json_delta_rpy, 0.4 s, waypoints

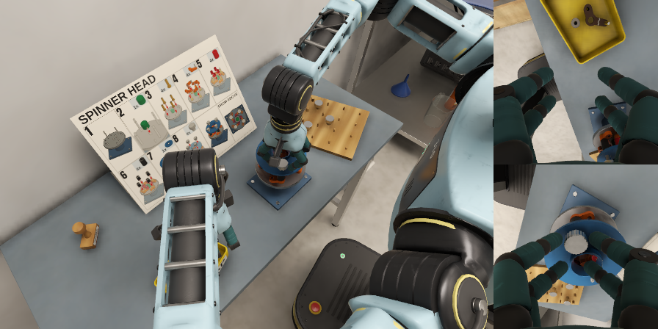R 370 39 164, 2 -8 -100, 96 29 0, 27, tips 18 -21 130, 19 22 131, -19 17 129, -19 -17 129. L 386 275 175, 0 0 -100, 91 -42 0, 46, tips 19 31 131, 19 -31 131, -19 -32 131, -19 31 131. Base. Camera 184 406 739, 36 -44 -82, -82 -57 -5

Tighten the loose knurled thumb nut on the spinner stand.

{"right": {"position": {"x": 7.8, "y": 8.3, "z": -0.4}, "rotation": {"roll": 0.1, "pitch": 0.1, "yaw": 67.2}, "grip": 0.26, "thumb": {"thumb_x": 0.6, "thumb_y": -1.1, "thumb_z": 0.6}, "index": {"index_x": 0.0, "index_y": 0.2, "index_z": 0.0}, "middle": {"middle_x": 0.0, "middle_y": 4.6, "middle_z": 1.4}, "ring": {"ring_x": 0.0, "ring_y": -4.9, "ring_z": 1.4}}, "left": {"position": {"x": 0.1, "y": 0.0, "z": 0.1}, "thumb": {"thumb_x": 0.0, "thumb_y": -0.1, "thumb_z": -0.4}, "index": {"index_x": 0.0, "index_y": -0.2, "index_z": 0.0}, "middle": {"middle_x": 0.0, "middle_y": -0.3, "middle_z": -0.4}, "ring": {"ring_x": 0.0, "ring_y": 0.3, "ring_z": -0.4}}, "base": {"forward": -0.1, "left": 0.1, "turn_left": 0.0}}
